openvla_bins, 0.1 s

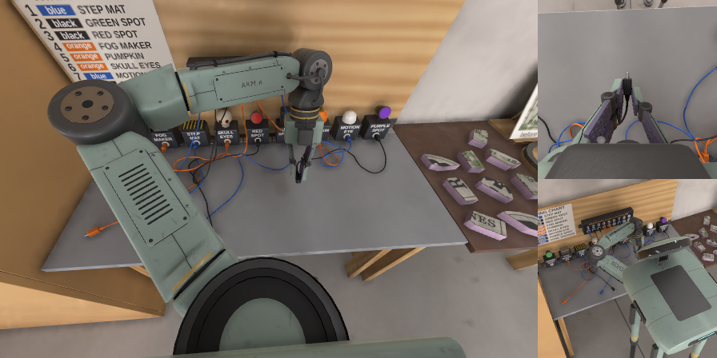R 80 -23 559, 0 80 60, -100 1 -2, 13. Base. Head -4 52. Camera 543, 0 -61 -79

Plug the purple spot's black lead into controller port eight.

128 121 126 128 108 101 1 128 128 128 128 128
